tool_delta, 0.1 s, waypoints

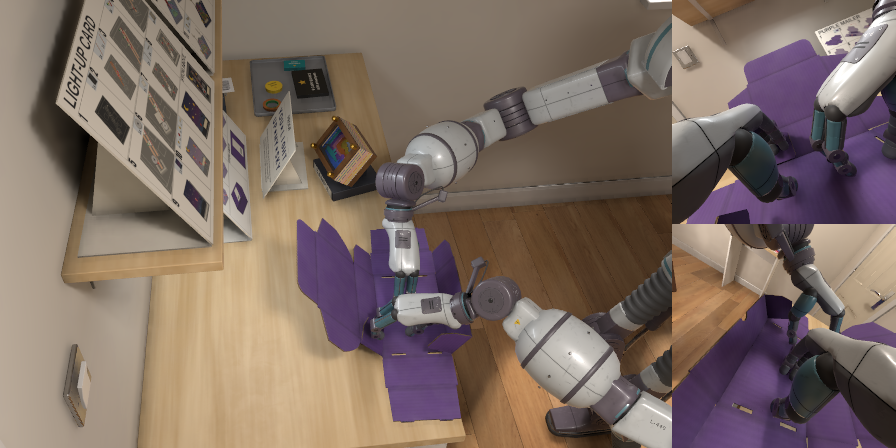R 164 1239 1033, -1 100 0, -4 0 -100, 44, tips 22 26 154, 30 91 155, 6 90 154. L 139 1225 905, -32 93 18, 95 30 11, 49, tips 21 -23 153, 30 -92 155, 6 -93 154. Base. Camera 2063, 1 71 71, 100 -1 0

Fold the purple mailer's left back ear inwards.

R502498512500500500509t503492500i500502500m500501500 L500500502499501499501t501500500i500498500m500501500 B500500500
